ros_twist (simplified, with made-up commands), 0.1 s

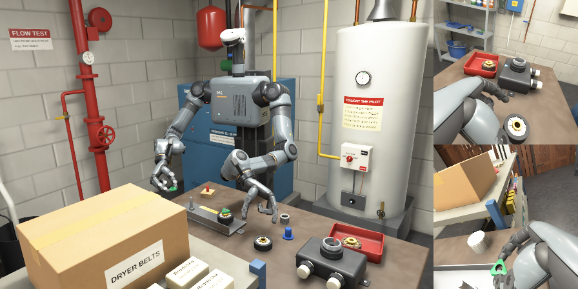R 634 8 934, 9 80 -60, 95 -24 -18, 11, tips 17 26 123, 25 62 125, 6 45 63, -14 43 56. L 659 411 930, 68 19 -71, 35 -93 9, 53, tips 17 1 124, 28 -94 125, 6 -44 75, -13 -40 67. Camera 1458 803 1443, -79 -54 -28, -55 83 -5

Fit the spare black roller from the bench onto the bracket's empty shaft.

right_twist: {linear: {x: 0.000, y: -0.001, z: 0.000}, angular: {x: 0.00, y: 0.00, z: 0.00}}
right_gripper: {position: 0.000}
right_thumb: {thumb_x: 0.000, thumb_y: 0.000, thumb_z: 0.000}
right_index: {index_x: 0.000, index_y: 0.000, index_z: 0.000}
right_middle: {middle_x: 0.000, middle_y: 0.000, middle_z: 0.000}
right_ring: {ring_x: 0.000, ring_y: 0.000, ring_z: 0.000}
left_twist: {linear: {x: 0.013, y: 0.023, z: -0.041}, angular: {x: 0.00, y: 0.00, z: 0.00}}
left_gripper: {position: 0.050}
left_thumb: {thumb_x: 0.000, thumb_y: -0.015, thumb_z: 0.000}
left_index: {index_x: -0.001, index_y: 0.011, index_z: 0.000}
left_middle: {middle_x: 0.000, middle_y: 0.000, middle_z: 0.000}
left_ring: {ring_x: 0.000, ring_y: 0.000, ring_z: 0.000}
